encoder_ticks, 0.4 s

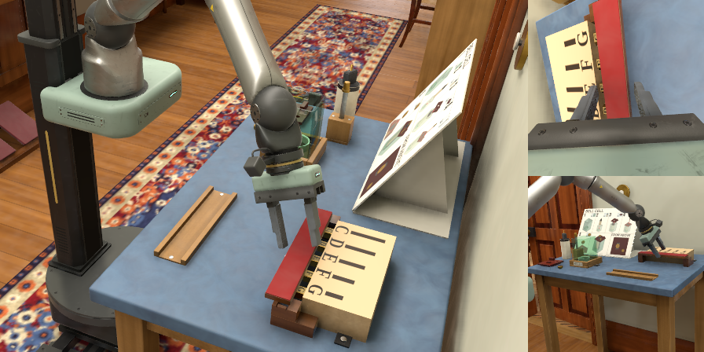R joints 23 48 -12 81 11 23 57, 651 -386 868, 39 -31 -86, -91 2 -42, 52. Torso joints 469. Camera 829 -1148 1493, -26 80 -54, 93 35 7
2315,2589,1909,2966,2175,2307,2696,52,469

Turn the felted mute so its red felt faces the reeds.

2603,2568,2261,3237,2041,1726,2746,52,468
